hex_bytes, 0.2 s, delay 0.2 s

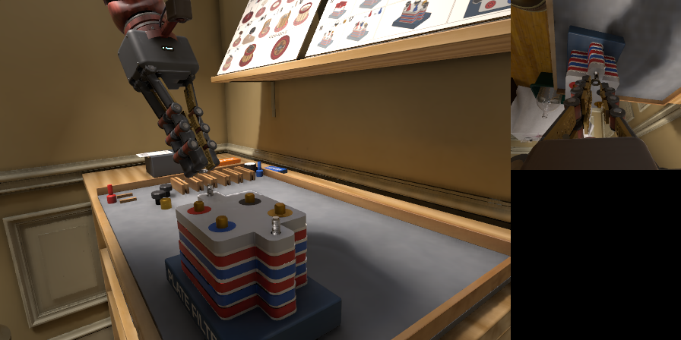R -76 72 405, 37 86 -34, 68 1 74, 14. Camera 252, -1 23 97, 100 4 0

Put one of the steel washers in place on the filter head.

7F980880D800800800E7E
